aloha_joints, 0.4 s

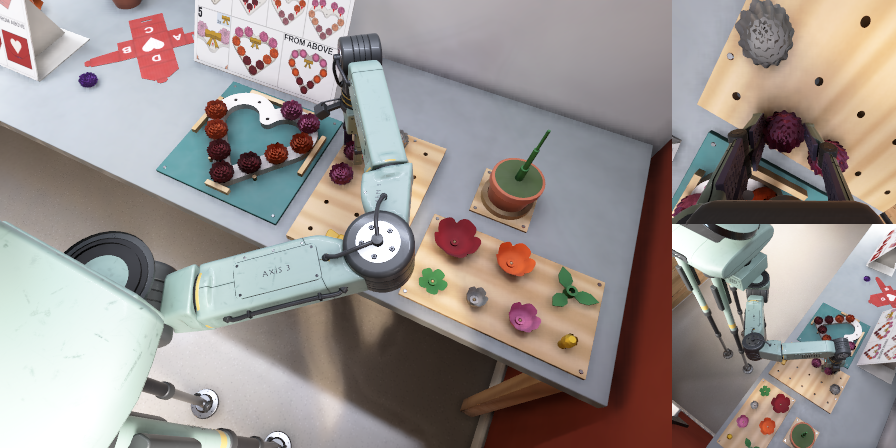R joints 60 99 -85 95 -80 94 -89, 745 -107 859, 0 0 -100, -82 -58 0, 49. Torso joints 591. Base. Camera 193 -352 1590, 43 23 -87, 46 -89 -1
[1.045, 1.735, -1.477, 1.659, -1.399, 1.649, -1.557, 0.41, 0.591, 0.000, 0.000, 0.000]

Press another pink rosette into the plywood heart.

[1.015, 1.796, -1.420, 1.625, -1.336, 1.706, -1.543, 0.36, 0.591, 0.000, 0.000, 0.000]
